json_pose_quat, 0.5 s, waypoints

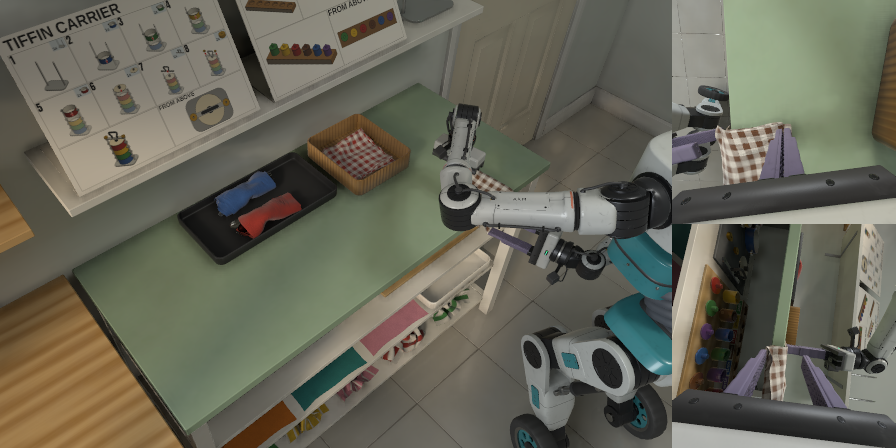R 351 265 781, 82 58 0, 0 0 100, 64. L 481 333 798, 0 0 -100, 87 50 0, 2. Base. Camera -494 1046 1942, 63 -24 -74, -35 -94 0
{"right": {"position": [0.351, 0.265, 0.781], "rotation": [0.325, 0.324, 0.628, 0.628], "gripper": 0.064}, "left": {"position": [0.481, 0.333, 0.798], "rotation": [0.001, -0.500, -0.866, 0.001], "gripper": 0.002}, "base": [0.000, 0.000, 0.000]}

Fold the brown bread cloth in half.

{"right": {"position": [0.351, 0.266, 0.782], "rotation": [0.325, 0.325, 0.628, 0.628]}, "left": {"position": [0.484, 0.333, 0.796], "rotation": [-0.001, -0.502, -0.865, 0.000], "gripper": 0.000}}
